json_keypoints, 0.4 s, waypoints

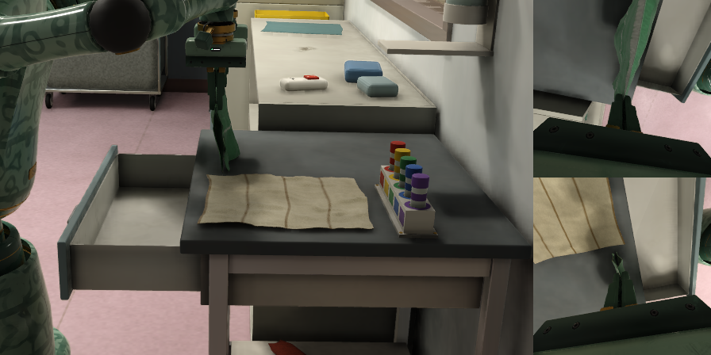R 550 -114 915, 1 1 -100, -100 1 -1, 2. L 553 98 914, 0 1 -100, -100 0 0, 2. Base. Camera 592 -1578 1258, 4 95 -32, 100 -3 3
{"right": {"points": [548.9, -115.6, 1035.4, 561.0, -114.4, 915.5, 538.8, -114.2, 915.3]}, "left": {"points": [552.9, 97.0, 1034.4, 542.1, 98.3, 914.3, 564.6, 98.3, 914.4]}, "base": [0.0, 0.0, 0.000]}

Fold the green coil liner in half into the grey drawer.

{"right": {"points": [452.2, -129.0, 1020.0, 462.0, -128.4, 900.0, 442.0, -127.9, 900.0]}, "left": {"points": [455.6, 84.5, 1019.4, 443.2, 85.7, 899.5, 467.4, 85.5, 899.4]}, "base": [-0.1, 0.1, 0.000]}
